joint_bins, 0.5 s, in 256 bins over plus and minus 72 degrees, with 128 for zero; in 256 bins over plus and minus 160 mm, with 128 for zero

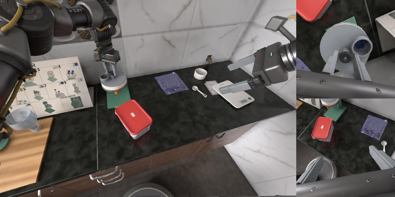R joints 111 67 -67 138 -74 19 -64, 428 -261 368, 41 49 -77, 83 -55 9, 110. L joints 110 5 -127 51 -75 37 113, 669 186 217, 0 0 -100, 37 93 1, 36. Torso joints 768. Base. Camera 129 -2 611, 66 -1 -75, -1 -100 0

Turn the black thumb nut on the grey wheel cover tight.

128 128 128 128 128 128 128 255 125 127 135 121 119 123 204 35 128 128 128 128
